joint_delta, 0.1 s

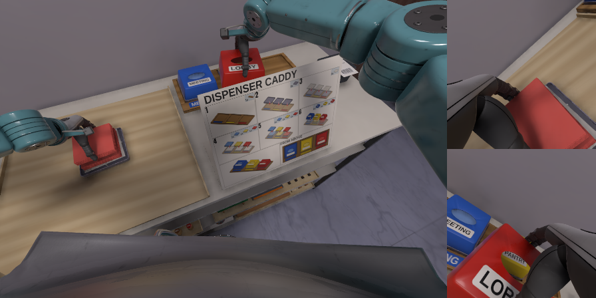R joints 96 4 -102 47 73 -52 46, 682 -35 191, 1 0 -100, 99 14 1, 96, tips 15 -22 117, 21 116 119, 4 116 121. L joints 41 82 -64 118 31 -58 84, 424 432 73, 1 -2 -100, -89 -46 0, 96, tips 14 18 119, 22 -109 123, 4 -107 125. Torso joints 345. Base. Camera 123 3 565, 51 2 -86, 4 -100 0

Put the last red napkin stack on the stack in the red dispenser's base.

R500500500501500500500500t499505502i500495502m500494502 L486489493487473513517499t499495501i500507503m500502500 B500500500
